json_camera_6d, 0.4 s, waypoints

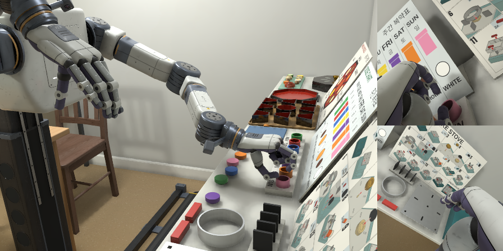R -173 -34 599, 5 94 33, 92 8 -38, 96, tips 15 -12 123, 21 106 124, 4 106 125, -13 107 122, -28 104 102. L 238 122 871, 57 82 5, -73 47 50, 11, tips 18 -28 107, 18 -65 108, 7 -44 65, -10 -41 58, -21 -41 52. Base. Camera 459, -5 -94 -33
{"right": {"position": [-0.173, -0.034, 0.599], "rotation": [0.383, -0.324, 0.865, 0.922, 0.084, -0.377], "gripper": 0.096, "thumb": [0.015, -0.012, 0.123], "index": [0.021, 0.106, 0.124], "middle": [0.004, 0.106, 0.125], "ring": [-0.013, 0.107, 0.122], "little": [-0.028, 0.104, 0.102]}, "left": {"position": [0.238, 0.122, 0.871], "rotation": [-0.385, 0.324, -0.864, -0.726, 0.472, 0.500], "gripper": 0.011, "thumb": [0.018, -0.028, 0.107], "index": [0.018, -0.065, 0.108], "middle": [0.007, -0.044, 0.065], "ring": [-0.010, -0.041, 0.058], "little": [-0.021, -0.041, 0.052]}, "base": [0.000, 0.000, 0.000]}

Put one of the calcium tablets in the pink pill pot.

{"right": {"position": [-0.172, -0.034, 0.599], "rotation": [0.383, -0.324, 0.865, 0.923, 0.084, -0.377], "gripper": 0.096, "thumb": [0.015, -0.012, 0.123], "index": [0.021, 0.106, 0.124], "middle": [0.004, 0.106, 0.125], "ring": [-0.013, 0.107, 0.122], "little": [-0.028, 0.104, 0.102]}, "left": {"position": [0.240, 0.119, 0.881], "rotation": [-0.369, 0.318, -0.873, -0.742, 0.465, 0.483], "gripper": 0.013, "thumb": [0.017, -0.027, 0.106], "index": [0.017, -0.067, 0.108], "middle": [0.007, -0.044, 0.067], "ring": [-0.010, -0.041, 0.060], "little": [-0.021, -0.040, 0.054]}, "base": [0.000, 0.000, 0.000]}
